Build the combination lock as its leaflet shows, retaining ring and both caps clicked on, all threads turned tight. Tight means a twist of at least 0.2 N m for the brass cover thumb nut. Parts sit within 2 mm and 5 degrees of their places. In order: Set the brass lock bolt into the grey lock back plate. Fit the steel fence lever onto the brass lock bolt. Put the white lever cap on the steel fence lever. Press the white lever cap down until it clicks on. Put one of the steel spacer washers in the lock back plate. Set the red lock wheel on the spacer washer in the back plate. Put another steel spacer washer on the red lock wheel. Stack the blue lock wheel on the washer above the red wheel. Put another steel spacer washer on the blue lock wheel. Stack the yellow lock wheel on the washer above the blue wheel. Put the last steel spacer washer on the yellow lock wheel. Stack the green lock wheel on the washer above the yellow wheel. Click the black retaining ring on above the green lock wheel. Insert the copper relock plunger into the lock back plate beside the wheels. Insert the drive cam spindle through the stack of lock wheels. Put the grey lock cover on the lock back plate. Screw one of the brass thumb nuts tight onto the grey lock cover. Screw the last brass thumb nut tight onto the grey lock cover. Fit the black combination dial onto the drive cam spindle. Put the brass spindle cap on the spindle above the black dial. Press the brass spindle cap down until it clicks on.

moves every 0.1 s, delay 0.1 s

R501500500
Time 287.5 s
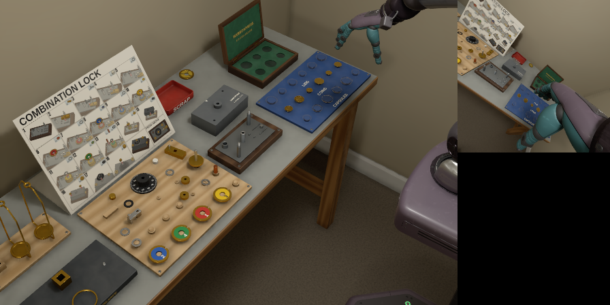C546 R587738574500600500419500559096t515488623i521606624m504606625r487607622l472604602e631640488

B504501500
B514505500
R499500500 B527511500
B540516500
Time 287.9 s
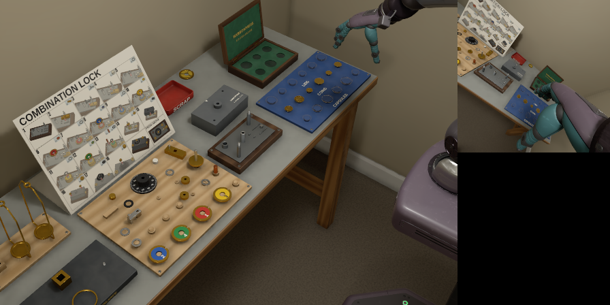C546 R585737575500600500419500559096t515488623i521606624m504606625r487607622l472604602e628640489

B550519500
B555520500
B556521500
B553520500
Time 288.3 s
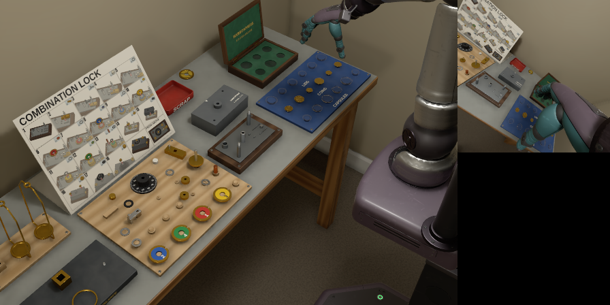C546 R561738581500600500419500559096t515488623i521606624m504606625r487607622l472604602e608640495

B547518500
B537514500
B525510500
B512504500
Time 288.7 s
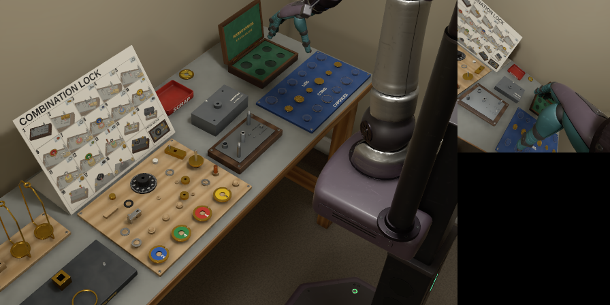C546 R541738587500600500419500559096t515488623i521606624m504606625r487607622l472604602e586640500

hold
hold
hold
hold
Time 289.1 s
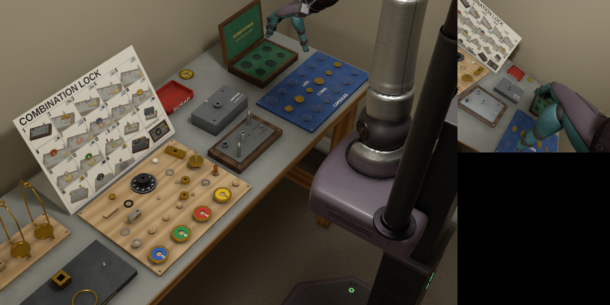C546 R541737587500600500419500559096t515488623i521606624m504606625r487607622l472604602e584640501

R499500500
hold
hold
hold
hold
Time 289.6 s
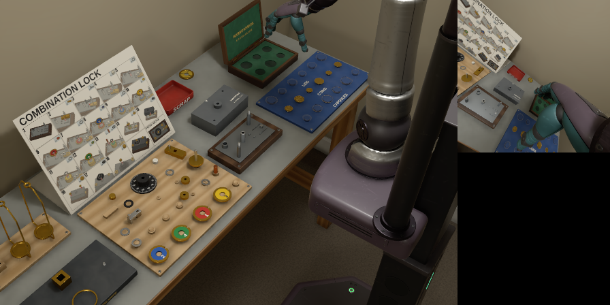C546 R540738587500600500419500559096t515488623i521606624m504606625r487607622l472604602e583640502

hold
Ri501500500r500495501
Rm501500500r500472499l501485506
Ri502500500m502500500r501441477l505454502
Rr502443452l507438477
Rr504470449l505456453
